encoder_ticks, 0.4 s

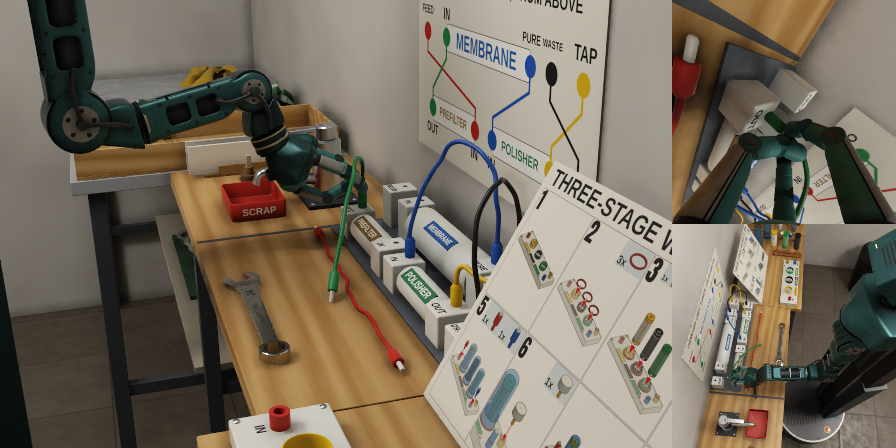R joints 4 -6 106 -9 -80 13, 500 -81 86, 83 -30 -47, 47 -8 88, 8, tips 0 18 127, 9 5 150, -8 5 150. Torso joints 756. Base. Camera -184 -1300 538, 44 83 -34, 88 -48 -3
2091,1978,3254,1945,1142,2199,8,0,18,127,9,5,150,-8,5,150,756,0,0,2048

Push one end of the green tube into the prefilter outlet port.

2090,1977,3258,1943,1143,2200,18,0,17,130,16,9,151,-13,8,152,756,0,0,2048
